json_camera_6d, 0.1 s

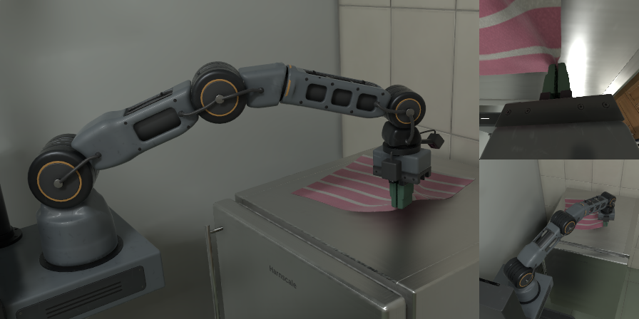R 317 78 1138, 10 94 34, 71 17 -68, 3. Camera 1385, -9 -94 -34
{"arm": {"position": [0.317, 0.078, 1.138], "rotation": [0.694, -0.308, 0.651, 0.713, 0.171, -0.680], "gripper": 0.003}}

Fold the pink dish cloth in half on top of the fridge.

{"arm": {"position": [0.301, 0.044, 1.138], "rotation": [0.694, -0.306, 0.652, 0.710, 0.142, -0.690], "gripper": 0.006}}
